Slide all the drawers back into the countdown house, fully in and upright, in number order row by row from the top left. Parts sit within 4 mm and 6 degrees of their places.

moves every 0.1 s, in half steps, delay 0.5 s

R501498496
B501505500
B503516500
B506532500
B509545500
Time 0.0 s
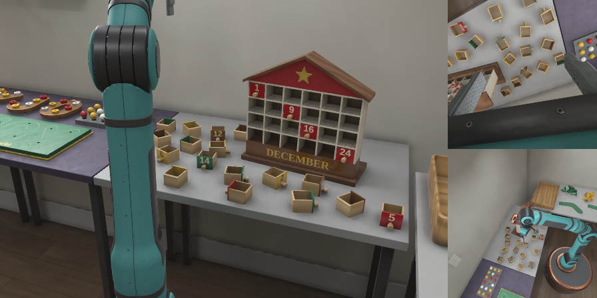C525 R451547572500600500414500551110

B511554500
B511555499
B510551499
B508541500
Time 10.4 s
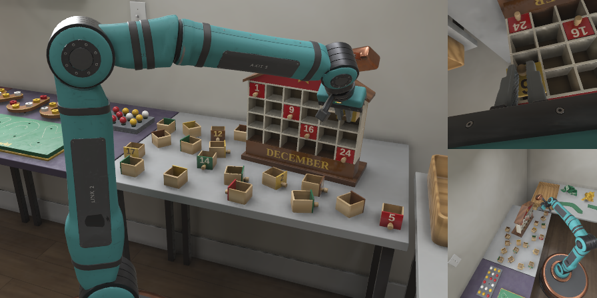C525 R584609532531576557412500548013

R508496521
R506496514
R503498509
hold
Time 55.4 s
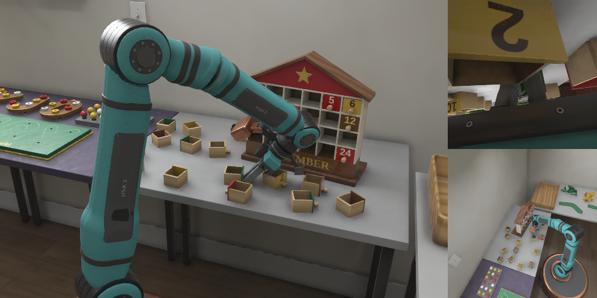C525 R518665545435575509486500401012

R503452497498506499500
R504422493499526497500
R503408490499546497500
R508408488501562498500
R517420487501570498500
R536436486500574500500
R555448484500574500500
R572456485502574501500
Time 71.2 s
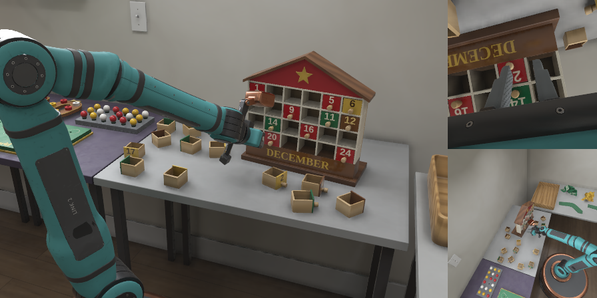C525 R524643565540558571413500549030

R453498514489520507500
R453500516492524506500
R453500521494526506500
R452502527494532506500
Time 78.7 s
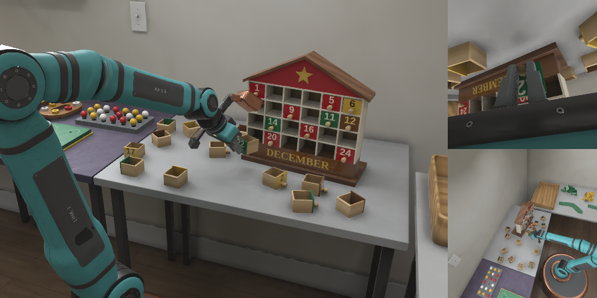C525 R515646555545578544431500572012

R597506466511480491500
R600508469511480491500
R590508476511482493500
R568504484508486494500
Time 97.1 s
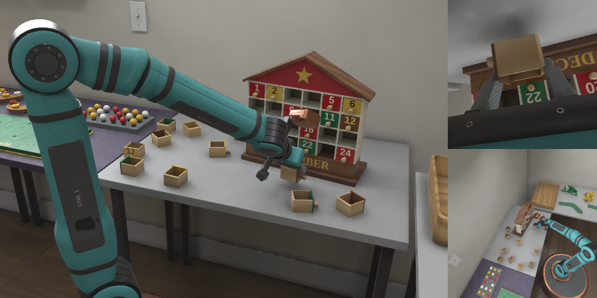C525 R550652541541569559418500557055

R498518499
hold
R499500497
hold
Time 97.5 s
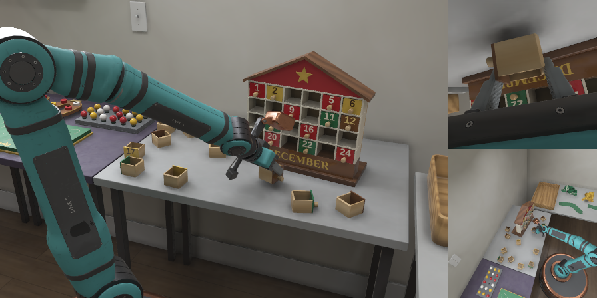C525 R537657545550568553427500568055

hold
hold
R500478500500498500500
R500458500499496502500
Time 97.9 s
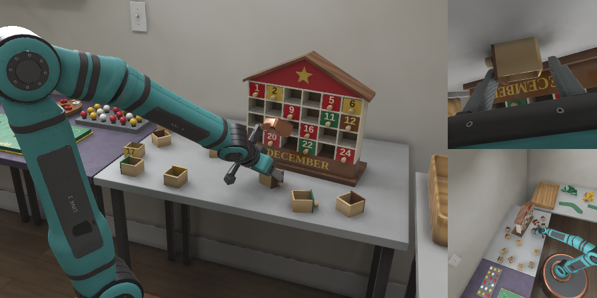C525 R537660545551568553427500569070

R499446497499484502500
R499450497497472503500
R503462497494454504500
R506474496492440504460
R509486490492430504500
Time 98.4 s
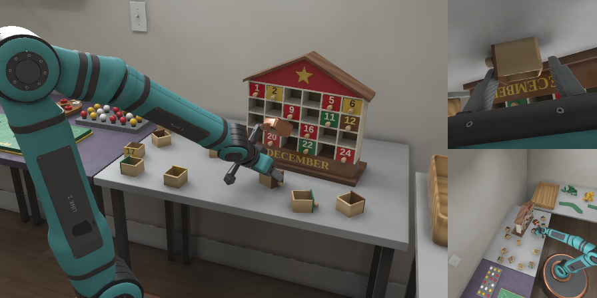C525 R537659545550568553427500569070

R513492485493428502500
R516496482495428503500
R518500483496426501500
R518502483497426501500
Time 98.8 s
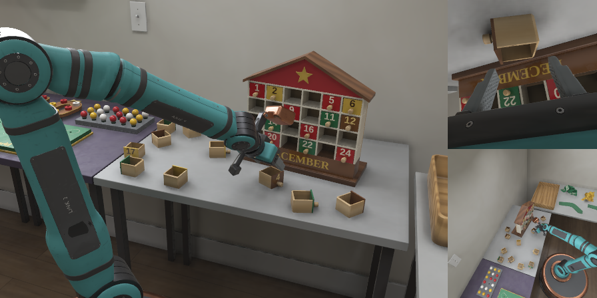C525 R537651545540570559417500556070

R517504480497426501500
R515504480497426501500
R516504478497426501500
R515504480497430501500
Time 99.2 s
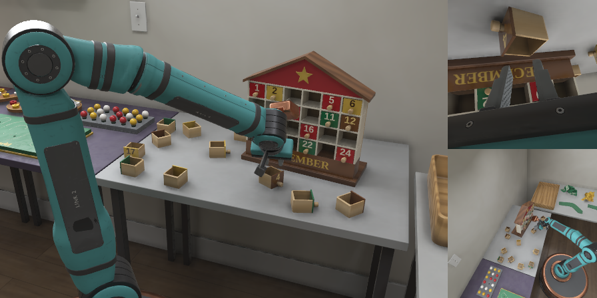C525 R539649542507574567400501510030

R515504480497434501500
R512502483498448499500
R508500488500462500500
R502498492500480500500
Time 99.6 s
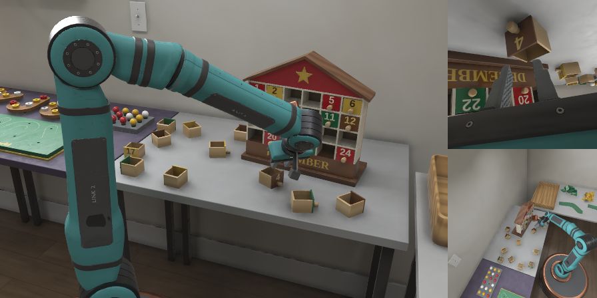C525 R543650539477575562407501464030

hold
hold
hold
R495518503500504500500
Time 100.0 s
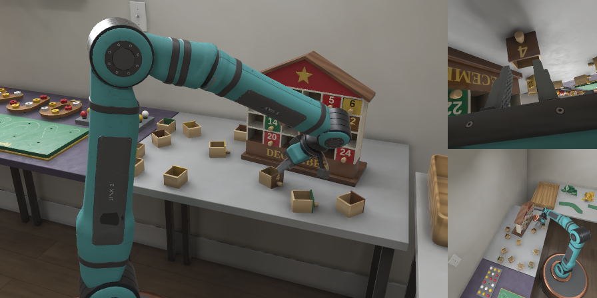C525 R545651536457575549425500434030

R490536505500508500500
R487552506500510500500
R487552506500510500500
R487548506
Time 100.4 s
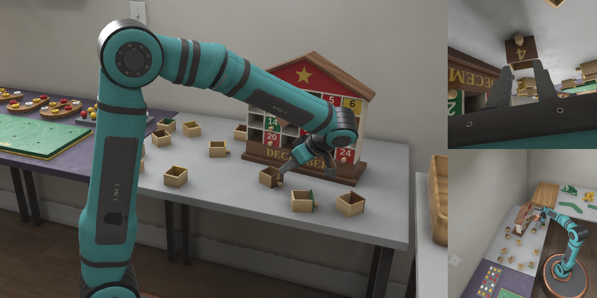C525 R546651535452575545431500427030

R489538507
R492526506
R494514504
R497506501
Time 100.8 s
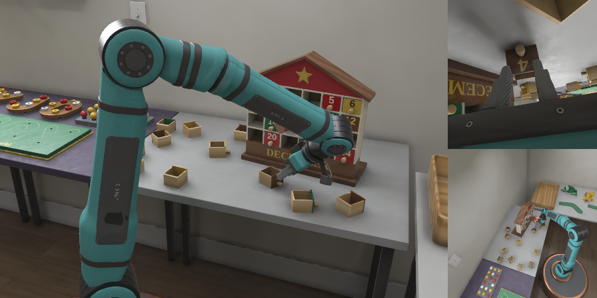C525 R545658536454575547428500430030

hold
hold
R496498499500500500480
hold
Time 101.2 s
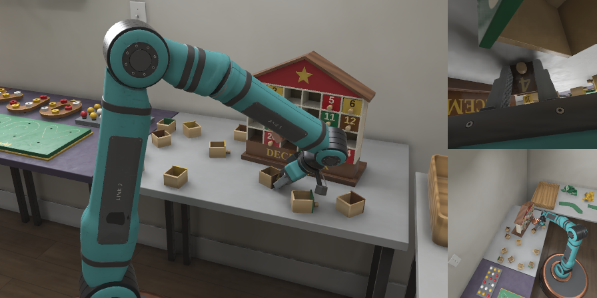C525 R543665537455575548427500432030

hold
hold
hold
R498498499500500500497
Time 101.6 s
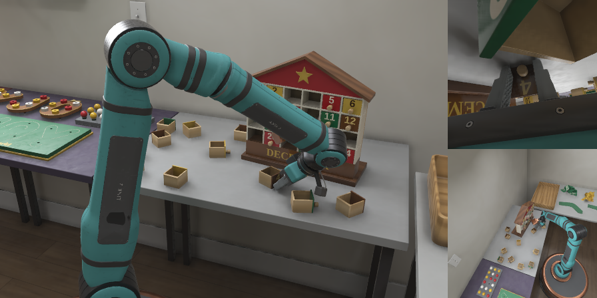C525 R543665537455575548427500432030

R498498499500500500497
R498498499500500500505
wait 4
R501474498498502499500
R504448495500508500500
R510416495501526498500
R514396496503546499500
R516390501500564500500
R517392505502572501500
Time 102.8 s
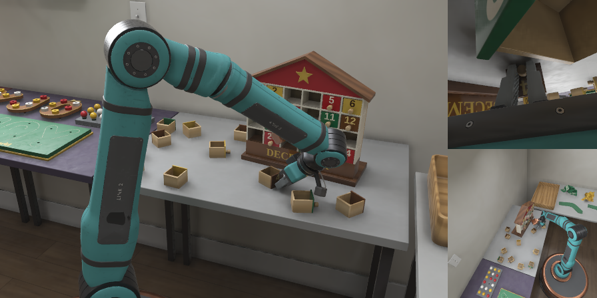C525 R543665537455575548427500432013

R517396505503576499500
R515394500503578499500
R512392495503578499500
R512392495503578499500
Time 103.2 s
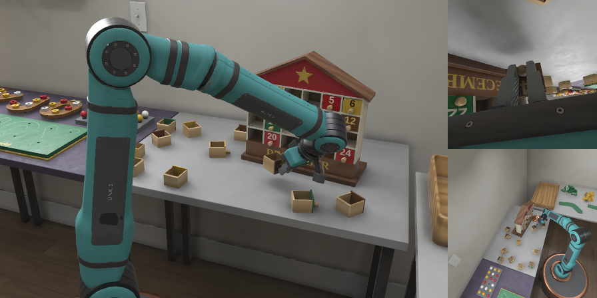C525 R546648537468575558412500452013

R516398503501574496500
R522404511501568498500
R522424517499552497500
R520446517498536499500
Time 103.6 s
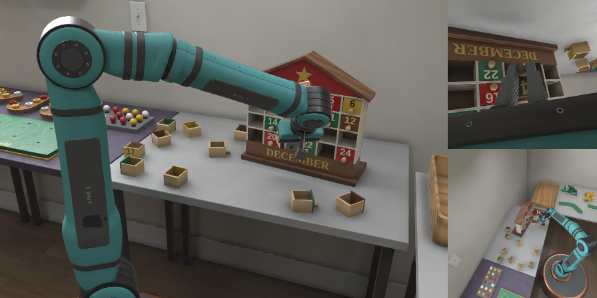C525 R549632537494575566400499492013

R510472509499520497500
R503486503
hold
hold
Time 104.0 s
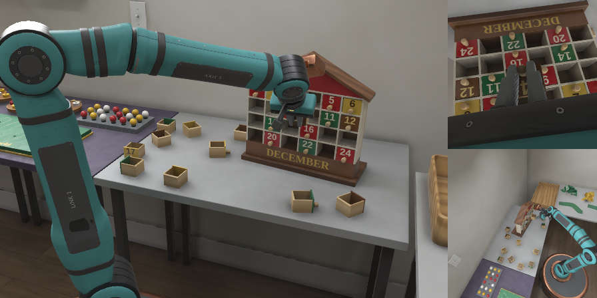C525 R553612539526575561408499540013

hold
hold
hold
hold
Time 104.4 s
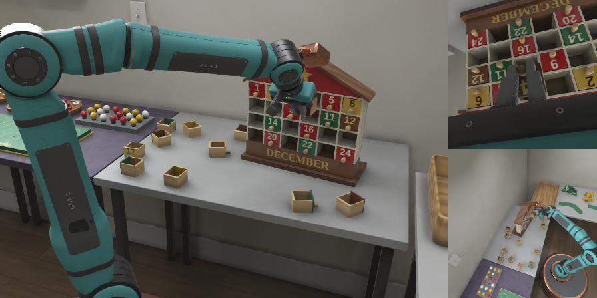C525 R554609540532575558412501548013

hold
R506500513
R514500528
R522500543
R523498545502500501500
R521498545504500499500
R522500543509500497500
R520500542516500490500
R519500540521500488500
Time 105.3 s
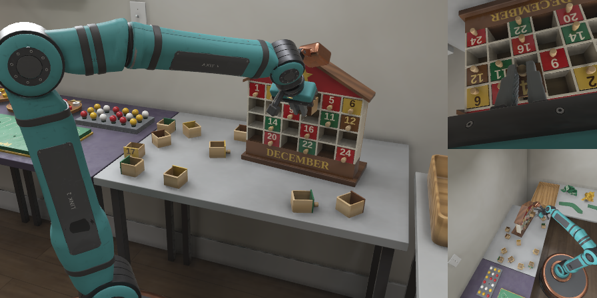C525 R555609542532575558412501548013

R515498532523500488500
R511496525520500490500
R510496516515500492500
R505496510511500493500
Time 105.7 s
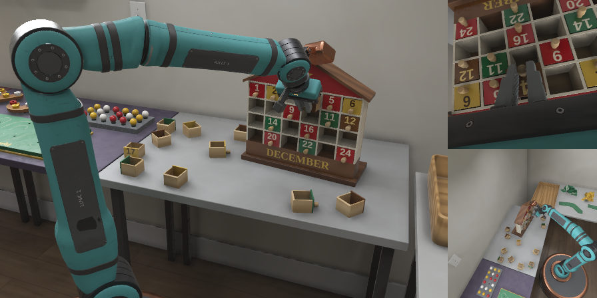C525 R561610552532573560412500548012

R502498507
R501498504503500499517
hold
hold
